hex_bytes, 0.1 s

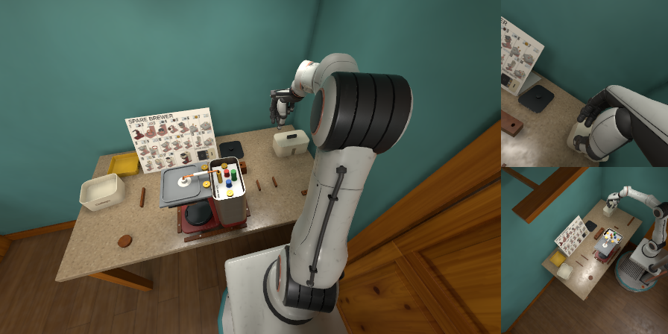R 128 536 716, -4 100 -5, -24 4 97, 29, tips 21 41 177, 34 91 179, 9 92 178, -14 57 94, -30 56 84. Base. Camera 827, 0 77 64, 100 0 0

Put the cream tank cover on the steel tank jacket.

71988D897800800800C97800800800800800800800800800800800800800800800800800800
